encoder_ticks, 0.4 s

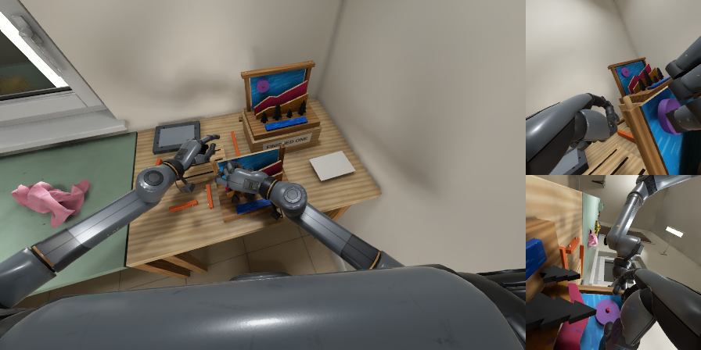R joints -2 28 -43 107 -81 9 41, 469 62 135, 87 31 -38, -17 92 37, 30, tips 17 15 108, 27 78 109, 6 44 75, -13 40 67. L joints 7 60 -40 104 -63 -6 133, 548 139 113, 42 -46 -78, -81 20 -55, 0, tips 36 -78 94, 30 -110 120, 6 -40 66, -13 -38 60. Torso joints 637. Base. Head -4 57. Camera 120 -6 638, 54 -4 -84, -8 -100 0
2030,2364,1563,3266,1131,2147,2510,30,17,15,108,27,78,109,6,44,75,-13,40,67,2123,2728,1589,3237,1326,1980,3561,0,36,-78,94,30,-110,120,6,-40,66,-13,-38,60,637,0,0,2048,1999,2702

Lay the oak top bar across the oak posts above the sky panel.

1938,2338,1664,3312,1258,2337,2330,30,17,15,108,27,78,108,6,44,75,-13,40,66,2352,2820,1373,3162,1490,1976,3559,0,35,-78,94,29,-110,120,6,-40,65,-13,-38,59,637,0,0,2048,1999,2702
